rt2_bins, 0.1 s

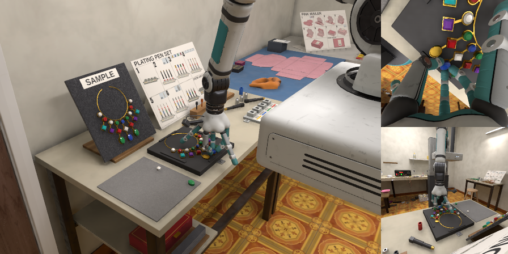R 542 -222 778, 0 0 -100, 4 -100 0, 16, tips 0 -15 147, 109 -36 133, 10 14 147, -9 13 147, -109 -36 133. Base. Camera -3 551 1371, 57 -68 -47, -77 -64 0

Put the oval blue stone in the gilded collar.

0 128 128 130 128 128 128 228 128 127 128 128 128 128 128 129 128 127 129 128 128 128 128 128 128 128
